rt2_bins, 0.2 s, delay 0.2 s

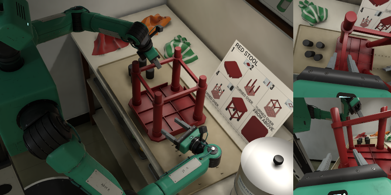R 557 -170 123, -32 95 0, 95 32 0, 71. L 635 99 222, 42 -1 -91, -2 -100 1, 34. Base. Camera -1 -1039 1378, 32 61 -73, 89 -46 0

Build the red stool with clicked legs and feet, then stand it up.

0 128 128 128 128 128 128 90 128 134 148 128 128 127 157 128 128 128
